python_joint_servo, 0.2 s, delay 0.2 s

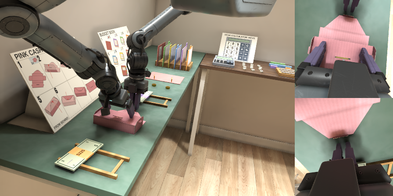R joints 66 24 -116 87 -53 -20 44, 386 -132 18, 0 0 -100, 95 31 0, 12. L joints 55 35 -112 103 -13 -24 59, 338 11 54, 18 -55 -82, -95 -32 0, 92. Torso joints 629. Base. Camera -310 694 489, 56 -74 -37, -77 -63 9
right.servo_j([1.159, 0.418, -2.025, 1.526, -0.926, -0.348, 0.765])
right.gripper.move(0.012)
left.servo_j([0.951, 0.617, -1.963, 1.805, -0.227, -0.420, 1.030])
left.gripper.move(0.092)
torso.move(0.629)
base.move(0.000, 0.000, 0.000)

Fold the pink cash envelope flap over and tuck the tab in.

right.servo_j([1.157, 0.420, -2.026, 1.528, -0.925, -0.350, 0.765])
left.servo_j([0.953, 0.601, -1.988, 1.777, -0.204, -0.407, 1.031])
torso.move(0.628)
